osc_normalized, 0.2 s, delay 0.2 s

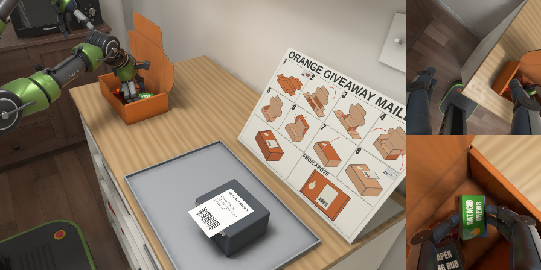R 549 -5 38, 24 -19 -95, -62 -78 0, 42, tips 0 -30 145, 12 29 145, -12 30 146. L 464 307 181, 30 -1 -95, 51 -85 17, 126, tips 0 76 146, 12 -74 147, -12 -74 147. Base. Camera 235 -916 624, 41 67 -62, 85 -52 1

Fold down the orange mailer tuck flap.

[0.007, 0.011, 0.000, 0.000, 0.000, 0.000, 0.05, 0.000, 0.000, 0.000, 0.000, 0.000, 0.000, 0.000, 0.000, 0.000, 0.000, 0.000, 0.000, 0.000, 0.000, 0.000, -0.99, 0.000, 0.000, 0.000, 0.000, 0.000, 0.000, 0.000, 0.000, 0.000, 0.000, 0.000, 0.000]
